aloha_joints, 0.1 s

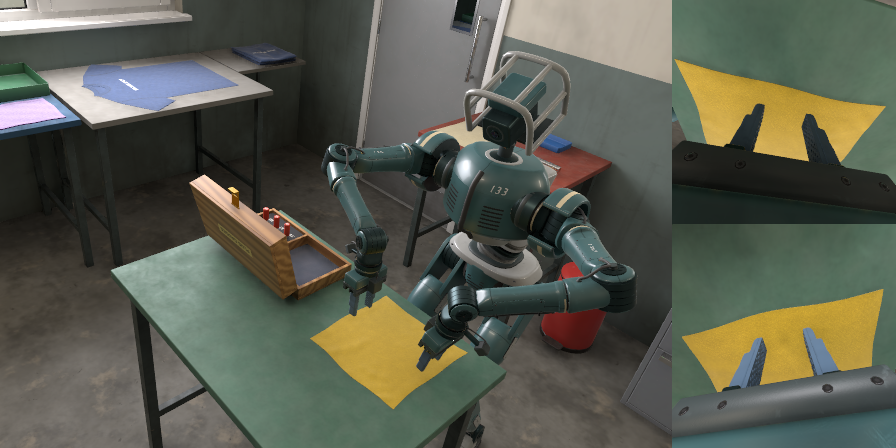R joints 96 19 -105 89 -84 77 -21, 472 -45 46, 0 0 -100, -100 0 0, 47. L joints 104 46 -116 99 -73 64 -44, 475 191 49, -1 -21 -98, 100 0 -1, 48. Torso joints 318. Base. Camera 1329 676 988, -60 -60 -53, -74 66 10
[1.815, 0.801, -2.030, 1.720, -1.281, 1.119, -0.764, 0.44, 1.680, 0.329, -1.839, 1.559, -1.466, 1.342, -0.370, 0.43, 0.318, 0.000, 0.000, 0.000]

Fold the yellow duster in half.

[1.763, 0.789, -2.045, 1.704, -1.315, 1.068, -0.765, 0.44, 1.631, 0.322, -1.859, 1.545, -1.509, 1.304, -0.368, 0.43, 0.318, 0.000, 0.000, 0.000]
